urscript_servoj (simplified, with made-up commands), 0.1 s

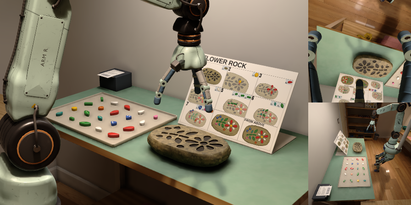R joints 7 1 103 1 67 -98, 398 -50 318, 0 0 -100, 0 100 0, 142, tips 0 -82 147, 71 41 147, -71 41 147. Torso joints 260. Base. Camera -381 -962 753, 55 76 -35, 81 -59 0
servoj([0.1261, 0.0109, 1.8040, 0.0210, 1.1764, -1.7036])
rq_move(0)
set_thumb([0.000, -0.082, 0.147])
set_index([0.071, 0.041, 0.147])
set_middle([-0.071, 0.041, 0.147])
set_torso([0.260])
set_base([0.000, 0.000, 0.0000])

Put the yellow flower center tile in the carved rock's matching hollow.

set_base([0.004, 0.010, 0.0046])
